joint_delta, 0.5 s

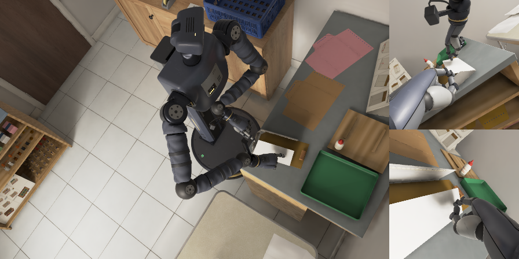R joints 54 50 -98 109 14 -32 58, 462 -117 823, 10 9 -99, 77 63 14, 0, tips 33 78 94, 29 110 121, 6 40 64, -10 38 59, -22 38 55. L joints 20 13 -103 111 -42 -101 93, 277 -47 822, 37 -2 -93, -93 4 -37, 0, tips 32 -78 95, 29 -110 121, 6 -40 64, -10 -37 59, -22 -37 55. Torso joints 771. Base. Camera 717 -478 2454, -40 18 -90, 81 53 -25

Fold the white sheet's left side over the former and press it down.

R454477517457454516512500t500500500i500500500m500500500r500500500l500500500 L501501501500502502500500t500500501i500500500m500500500r500500500l500500499 B500500500
